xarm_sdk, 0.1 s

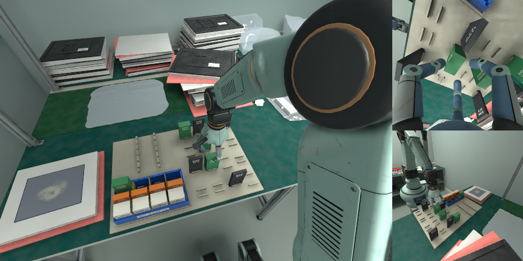R 409 28 873, 0 2 -100, 100 1 0, 53, tips 0 -35 147, 29 18 147, -30 17 146. Base. Camera 52 190 1437, 63 -17 -75, -26 -97 0
arm.set_servo_cartesian([409.4, 28.2, 873.0, 179.9, -1.0, 90.4])
arm.set_gripper_position(315)
arm.move_thumb(0.0, -34.8, 146.7)
arm.move_index(29.2, 17.6, 146.5)
arm.move_middle(-29.8, 16.8, 146.3)
base.move(0.0, 0.0, 0.0)

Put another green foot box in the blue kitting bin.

arm.set_servo_cartesian([409.4, 28.2, 872.3, 179.9, -1.0, 90.4])
arm.set_gripper_position(329)
arm.move_thumb(0.0, -36.7, 146.7)
arm.move_index(31.8, 18.6, 146.6)
arm.move_middle(-31.9, 18.3, 146.2)
base.move(0.0, -0.1, 0.0)
